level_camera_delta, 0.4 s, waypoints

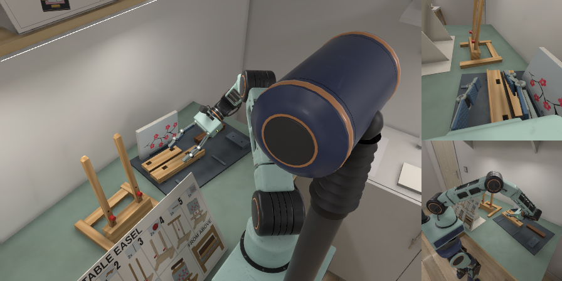R -85 887 955, -69 51 -52, -70 -27 66, 66. Base. Camera 1003, 2 66 75, 100 -4 0

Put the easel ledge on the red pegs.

R505523530482503474500 B500500500
